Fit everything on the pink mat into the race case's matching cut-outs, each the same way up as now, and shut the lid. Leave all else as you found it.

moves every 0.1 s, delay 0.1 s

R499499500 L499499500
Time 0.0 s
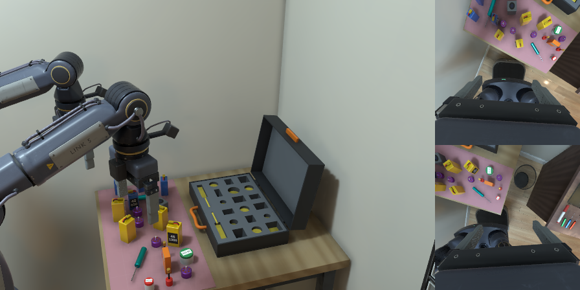C528 R460643446500600500564500423110e400612404 L414647504500600500564500423110e341615505

R499497499 L499498499
R499493499e500493500 L499493499e500493500
R499486499e500486499 L499486499e500486500
R499480500e500480500 L499480500e500480500
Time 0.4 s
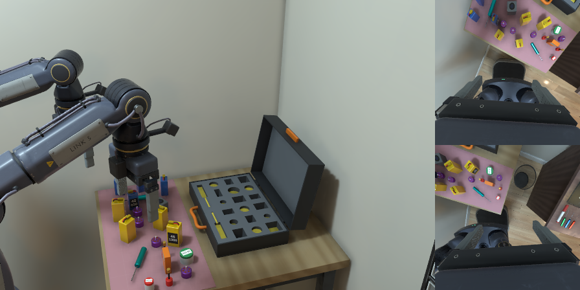C528 R460640445500600500564500423110e400609404 L414644504500600500564500423110e341612505

R499475500e500479502 L499475500e501479500
R499473500e500478503 L499473500e502478500
R499475499e500479502 L499475500e502479500
R499477500e500479501 L499477500e501479500
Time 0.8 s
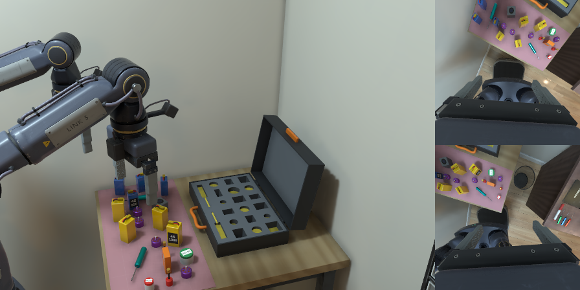C528 R460630445500600500564500423110e400602405 L414635504500600500564500423110e341605505

R499478500e500479500 L499478499e500478500
R498479500e500479500 L499480499e499479500
R499479499e499479500 L499479499e500479500
R499479499e500479500 L499479500e500479500
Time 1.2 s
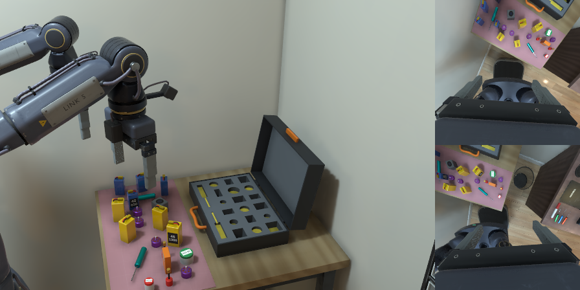C528 R460621446500600500564500423110e400593405 L414626504500600500564500423110e341596505

R499479500e500479500 L499478500e500479500
R499478500e500478500 L499478500e500478500
R499478499e500479500 L498478499e500479500
R499478499e500479500 L498479499e499479500
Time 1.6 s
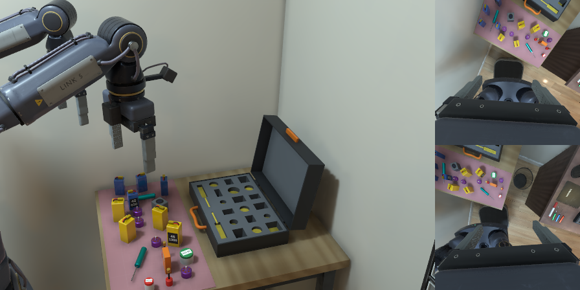C528 R460612446500600500564500423110e400584405 L414617505500600500564500423110e341587505

R498482500e499479498 L499481499e499479500
R498488500e499481496 L499488500e498481501
L499494500
R499498499
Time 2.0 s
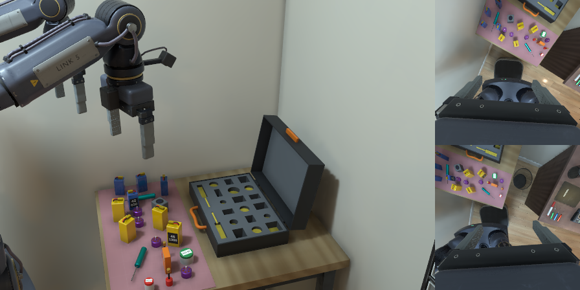C528 R460606446500600500564500423110e400575404 L414610504500600500564500423110e341578505

hold
hold
hold
B500499497
B502498489
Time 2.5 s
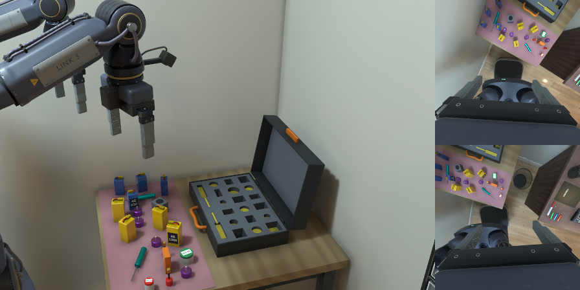C528 R460606445500600500564500423110e400575404 L414610504500600500564500423110e341578505

B504495475
B506492461
B508489449
B510487439
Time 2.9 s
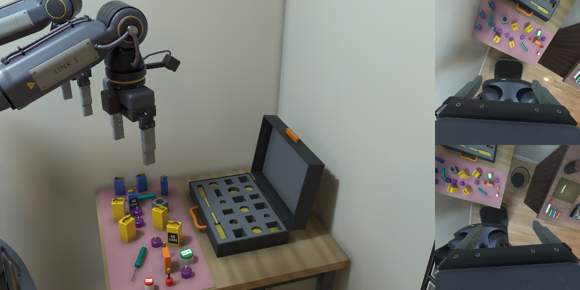C528 R463606435500600500557500418110e400575398 L423610498500600500557500418110e352578505

B511486431
B511485426
B512484423
B512484425
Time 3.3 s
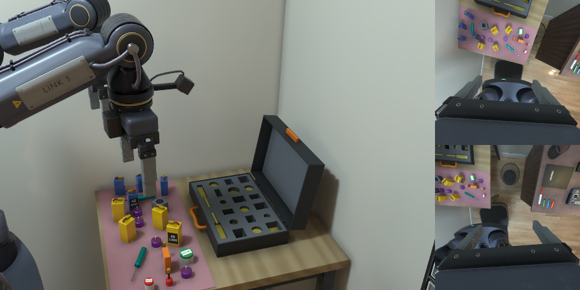C528 R468606414500600500542500409110e399575389 L439610482500600500542500409110e368578502

B511485430
B510486435
B508489445
B507491456
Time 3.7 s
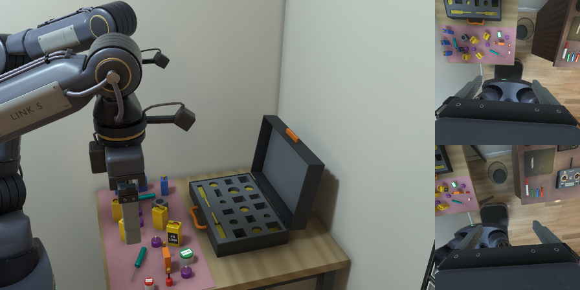C528 R468606384500600500520500402110e395575375 L456610458500600500520500402110e393578493

B505494469
B503496482
hold
hold
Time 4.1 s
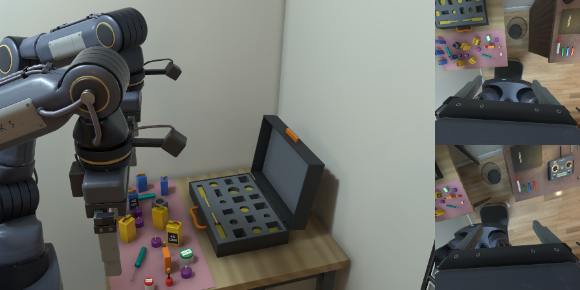C528 R466606374500600500512500401110e393575372 L460610448500600500512500401110e398578489

hold
hold
hold
hold
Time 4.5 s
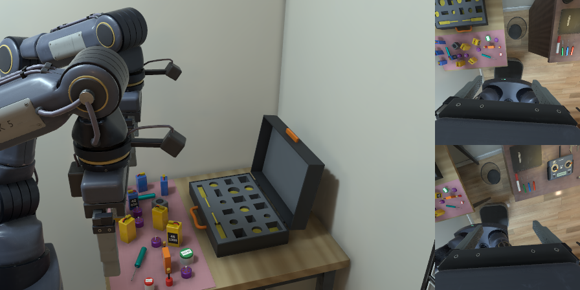C528 R466606374500600500512500401110e393575372 L460610449500600500512500401110e398578489

L494509514500496498460
L489518528500491497460
L484525540501486496460
L484528543502484495500
